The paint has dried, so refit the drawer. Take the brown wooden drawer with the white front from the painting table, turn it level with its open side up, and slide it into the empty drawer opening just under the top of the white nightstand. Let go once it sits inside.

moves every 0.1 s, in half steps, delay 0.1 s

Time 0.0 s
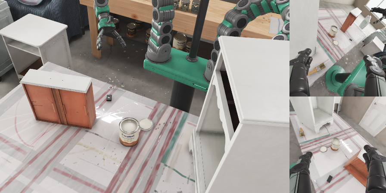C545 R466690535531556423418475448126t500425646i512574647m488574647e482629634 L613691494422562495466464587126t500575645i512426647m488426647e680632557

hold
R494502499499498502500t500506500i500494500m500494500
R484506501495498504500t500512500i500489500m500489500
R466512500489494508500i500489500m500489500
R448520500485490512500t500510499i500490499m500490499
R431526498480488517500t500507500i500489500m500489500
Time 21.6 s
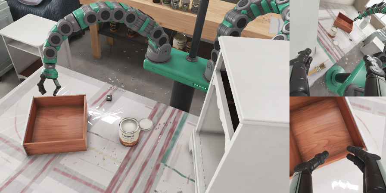C545 R374758513490591460401496516045t500468645i512530647m488530646e431667570 L613691494422562495466464587126t500575645i512426647m488426647e680632557

R450502526487500500500
R469502516493500501500
R487502507
hold
hold
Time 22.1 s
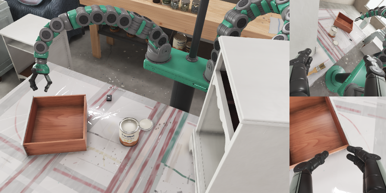C545 R362758520491587452401498516045t500468645i512530647m488530646e422674578 L613691493422562495466464587126t500575645i512426647m488426647e680632557

hold
R497500487499498502500
R492500471495494504500
R485502447494490508500
R479504428494488512500
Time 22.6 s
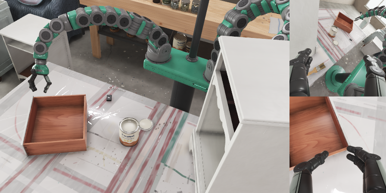C545 R361758517491586450401497514045t500468645i512530647m488530646e421675577 L613691493422562495466464587126t500575645i512426647m488426647e680632557

R475508417493486514500
R473512416490486515500t500503500i500497500m500497500e483552460
R479518428491488513500i500498500m500498500
R485532447493492510500t500512497i500491498m500491498
R492540464494496508500t500503500i500497500m500497500
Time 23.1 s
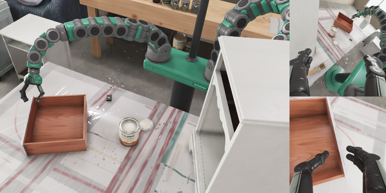C545 R356761497489582444401487502042t500470645i512529647m488529646e417688565 L613691493422562495466464587126t500575645i512426647m488426647e680632557

R498554479t500509498i500493499m500493499
R501556485496500500500t500497501i500501501m500501501
R501556485496500500500t500497501
R500552487m500503501
R502550488497500501500t500501501i500498501m500498501
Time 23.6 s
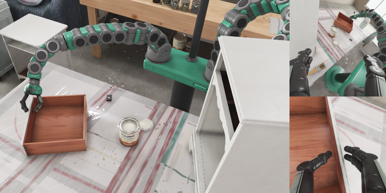C545 R355773490488580441401485500032t500475645i512524646m488524646e416699562 L613691493422562495466464587126t500575645i512426647m488426647e680632557

R500540491t500504500i500495500m500495500
R500526496t500505500
R501512498t500505500i500494500m500495500
Rt500502499i500498499m500498499
Rt500509497i500492498m500492498
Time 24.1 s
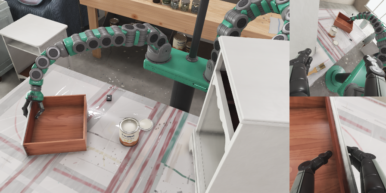C545 R355782488488579440401485500025t500478645i512520647m488520647e415706560 L613691493422562495466464587126t500575645i512426647m488426647e680632557

Rt500502500i500498500m500498500
Rt500507498i500494498m500494498
Rt500513495i500489496m500489496
Rt500522489i500482492m500481492
Rt500522488i500481491m500480491
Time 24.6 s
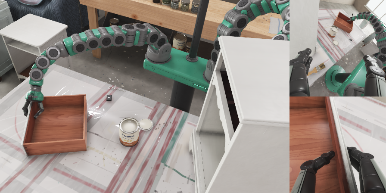C545 R355782488488579440401485500014t500485643i512516645m488516646e415706560 L613691493422562495466464587126t500575645i512426647m488426647e680632557

Rt500522488i500480491m500479491
R503496506499500497500t500522489i500480492
R511492514498502490500
R517488529498504483500
R521482538497504476500
R521480542497504471500
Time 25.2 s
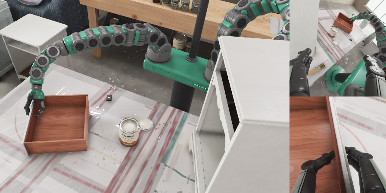C545 R357781491492579439400491501011t500486644i512513645m488515645e414704562 L613691493422562495466464587126t500575645i512426647m488426647e680632557

R522476541494504468500t500524487i500483493m500481492
R517478536492504467500
R514480530492504464500
R512480524487504464500t500526485i500486493
R511478522483506467500
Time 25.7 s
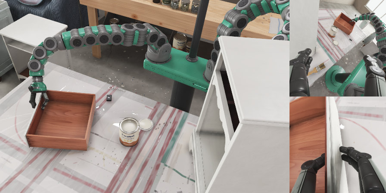C545 R363777500511576435402519505012t500484645i512511645m488515645e410706571 L613691493422562495466464587126t500575645i512426647m488426647e680632557

R510480519480510469500i500488494
R508478515476514472500
R506476514475516474500m500476491
R506476514475516474500
R508472511475514474500i500488495m500472489
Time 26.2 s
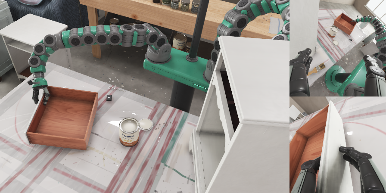C545 R366773505520560422410542509016t500483645i512511645m488521646e407709581 L613691493422562495466464587126t500575645i512426647m488426647e680632557

R507470513475514474500m500469488
R504458509480510474500i500488495m500468488
R501446507486506475500m500468489
R500440504491502478500i500488495m500464486
R499440502493500478500
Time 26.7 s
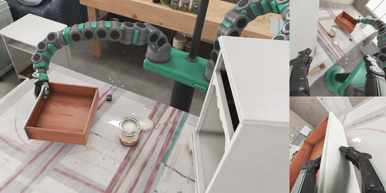C545 R367763507519544412419558511018t500483645i512512645m488526647e408707588 L613691493422562495466464587126t500575645i512426647m488426647e680632557

R497452501494500481500
R499466502i500489496m500465487
R500482500494500490500m500464486
Rm500466487
hold
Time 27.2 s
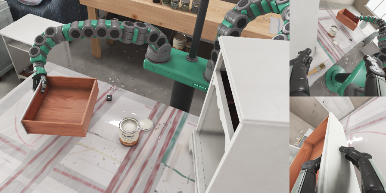C545 R367753507522541412424564511018t500483645i512511645m488526647e407703589 L613691493422562495466464587126t500575645i512426647m488426647e680632557

hold
R507490499m500467488
R512480495m500465487
R521466490m500467488
R528454485493502487500
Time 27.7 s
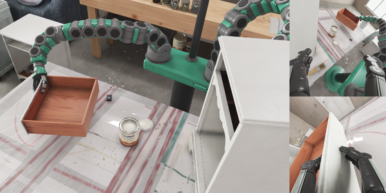C545 R368752506522541412424564510019t500483645i512512645m488526647e408701589 L613691493422562495466464587126t500575645i512426647m488426647e680632557

R539440477i500490496m500466487
R546432472495500488500m500467488
R555416468m500464486
R560412466495500488500m500466487
R561404464
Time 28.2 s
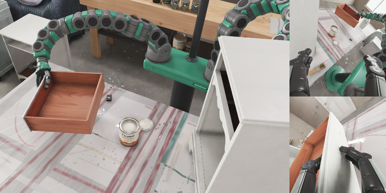C545 R379736499522540411425566511019t500484645i512512645m488527648e416684588 L613691493422562495466464587126t500575645i512426647m488426647e680632557

R561410464495500488500
R562408462495500488500m500465486
R564412463495500488500m500463485
R566414460494500490500m500466487
R569418459494500490500m500462484
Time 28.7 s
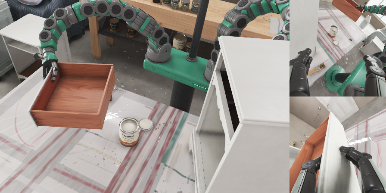C545 R396713489522539411427567511019t500484645i512512645m488527648e429663585 L613691493422562495466464587126t500575645i512426647m488426647e680632557

R573422459493500487500m500466487
R576426458t500527484m500465486
R576426454493500487500
R578430453i500490497m500466487
R580430454m500465486
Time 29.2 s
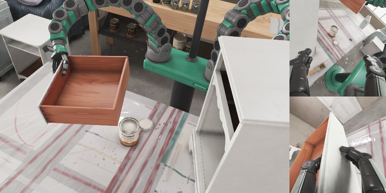C545 R415693477522538410429569511019t500484645i512512645m488527647e445647580 L613691493422562495466464587126t500575645i512426647m488426647e680632557

R579428455494500490500m500463485e563454474
R578430454493500487500m500466487e562458471
R576432454m500462484e558466478
R578430453492500489500i500490496m500466487e553468485
R578438453m500463485e551472484
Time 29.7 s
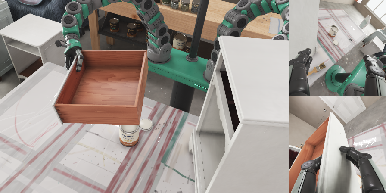C545 R436675465523536410431571511019t500484645i512512646m488527648e463635572 L613691493422562495466464587126t500575645i512426647m488426647e680632557

R578446453494500490500m500464486e550476481
R580450454494500490500e551478479
R580456454494500490500e552482477
R580462454494500490500m500466487e550484477
R578470453i500491497m500461484e549488476
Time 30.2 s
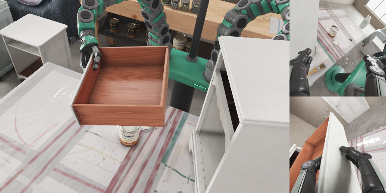C545 R458662452523535409432573511019t500484645i512512646m488527648e479628565 L613691493422562495466464587126t500575645i512426647m488426647e680632557

R581472452494500490500m500466487e550492474
R575476455m500462485e546494476
R565476461m500466487e538494479
R555480468m500464486e529496483
R544482476494500490500e523498487
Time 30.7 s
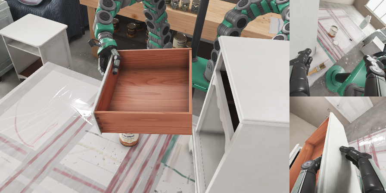C545 R478656439523535409433573511019t500484645i512513646m488528648e494626557 L613691493422562495466464587126t500575645i512426647m488426647e680632557

R529486483m500465487e513498493
R516490490m500464485e504498497
R509494496e497498501
Re494498503
hold
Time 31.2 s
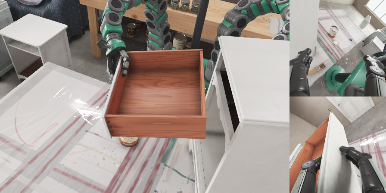C545 R485654435523535409434574511019t500484645i512512646m488528647e499626554 L613691493422562495466464587126t500575645i512426647m488426647e680632557

R497494501
R500494500494500490500
R506494501
R515494501
R527494500m500462484
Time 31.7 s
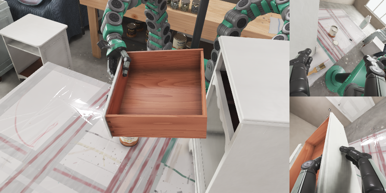C545 R486654435523534409434575511019t500484645i512513646m488528647e499625554 L613691493422562495466464587126t500575645i512426647m488426647e680632557

R537494499i500492497m500464485
R541492499
R538492500493500492500
R538492500m500465486
R538494501
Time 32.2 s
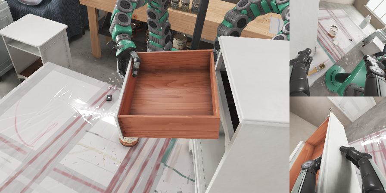C545 R496654435523533409434575510019t500484645i512513646m488528647e506624555 L613691493422562495466464587126t500575645i512426647m488426647e680632557

R531496505496498491500m500463485
R519496507
R510494503496496491500m500465486
R507494495495494493500
R504496488493492492500m500462484
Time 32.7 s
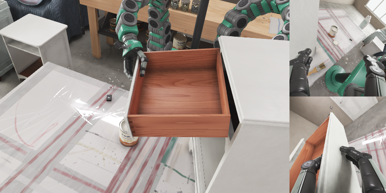C545 R502654435525534409434575510019t500484645i512513646m488528647e510623556 L613691493422562495466464587126t500575645i512426647m488426647e680632557

R501500485493492492500i500492498m500463485
R500504487495496493500
R502504492496498495500m500460483
R505490496496500500500m500465486
R508472497494500503500m500460483
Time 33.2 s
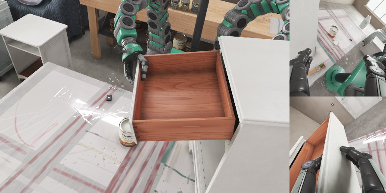C545 R503656432529534411433574507019t500484645i512513646m488528647e507625552 L613691493422562495466464587126t500575645i512426647m488426647e680632557

R510454498495500509500
R513446497496500512500
R512452499495500509500
R509464500495500504500
R505478498m500462484
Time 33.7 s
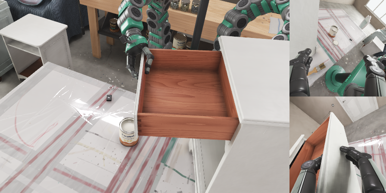C545 R506646431524538411423564507019t500484645i512513646m488528647e513622552 L613691493422562495466464587126t500575645i512426647m488426647e680632557

R500490500m500460483
Rm500461484
hold
R502494501m500462484
R509494500
R519494498
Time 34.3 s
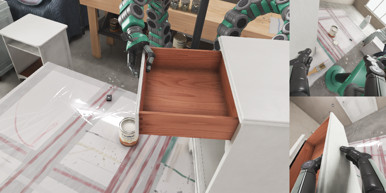C545 R506645431523538411422563507019t500484645i512513646m488528647e514622552 L613691493422562495466464587126t500575645i512426647m488426647e680632557

R535494498
R550492499
R566492498497500494500
R574492496
R579492496m500460483
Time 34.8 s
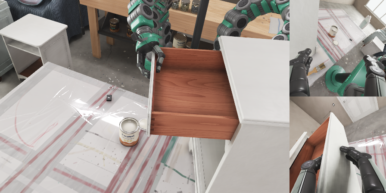C545 R517644431523539411422562507019t500484645i512513646m488528647e522621553 L613691493422562495466464587126t500575645i512426647m488426647e680632557

R579492496
R581492497496498495500
R579490496
R578488497
R576490497m500463485
